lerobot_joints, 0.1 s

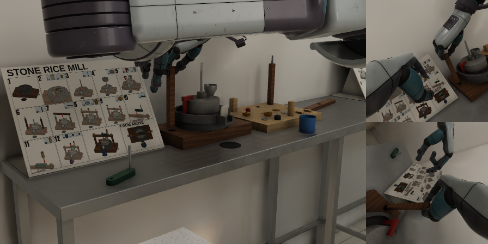R joints 131 30 -108 112 50 -31 8, 735 127 236, 63 7 -77, 0 100 9, 6, tips 22 38 153, 25 72 155, 9 56 79. L joints 105 82 -85 136 32 -44 68, 643 268 230, 39 -17 -91, -89 18 -42, 26, tips 22 -26 153, 22 -91 155, 9 -54 93. Torso joints 431. Base. Camera -373 957 419, 76 -60 -25, -62 -78 0
{"right_j1.pos": 130.6, "right_j2.pos": 29.7, "right_j3.pos": -107.7, "right_j4.pos": 111.6, "right_j5.pos": 50.4, "right_j6.pos": -31.4, "right_j7.pos": 7.9, "right_grip.pos": 5, "right_thumb_x.pos": 21.8, "right_thumb_y.pos": 37.7, "right_thumb_z.pos": 153.1, "right_index_x.pos": 24.6, "right_index_y.pos": 72.2, "right_index_z.pos": 154.7, "right_middle_x.pos": 8.9, "right_middle_y.pos": 56.4, "right_middle_z.pos": 78.6, "left_j1.pos": 105.0, "left_j2.pos": 82.5, "left_j3.pos": -84.5, "left_j4.pos": 136.2, "left_j5.pos": 31.7, "left_j6.pos": -43.5, "left_j7.pos": 68.2, "left_grip.pos": 22, "left_thumb_x.pos": 21.5, "left_thumb_y.pos": -25.8, "left_thumb_z.pos": 153.0, "left_index_x.pos": 21.8, "left_index_y.pos": -90.7, "left_index_z.pos": 154.7, "left_middle_x.pos": 8.9, "left_middle_y.pos": -54.4, "left_middle_z.pos": 92.8, "t1.pos": 431.3, "forward.pos": 0.0, "left.pos": 0.0, "turn_left.pos": 0.0}

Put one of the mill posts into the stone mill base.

{"right_j1.pos": 130.3, "right_j2.pos": 29.6, "right_j3.pos": -107.5, "right_j4.pos": 111.8, "right_j5.pos": 49.6, "right_j6.pos": -32.6, "right_j7.pos": 8.8, "right_grip.pos": 0, "right_thumb_x.pos": 23.9, "right_thumb_y.pos": 53.5, "right_thumb_z.pos": 148.7, "right_index_x.pos": 26.6, "right_index_y.pos": 57.4, "right_index_z.pos": 149.5, "right_middle_x.pos": 8.9, "right_middle_y.pos": 56.4, "right_middle_z.pos": 78.5, "left_j1.pos": 105.0, "left_j2.pos": 82.5, "left_j3.pos": -84.5, "left_j4.pos": 136.2, "left_j5.pos": 31.7, "left_j6.pos": -43.5, "left_j7.pos": 68.2, "left_grip.pos": 22, "left_thumb_x.pos": 21.4, "left_thumb_y.pos": -26.0, "left_thumb_z.pos": 152.9, "left_index_x.pos": 21.7, "left_index_y.pos": -90.4, "left_index_z.pos": 154.7, "left_middle_x.pos": 8.9, "left_middle_y.pos": -54.5, "left_middle_z.pos": 93.0, "t1.pos": 431.3, "forward.pos": -0.1, "left.pos": -0.1, "turn_left.pos": 0.0}
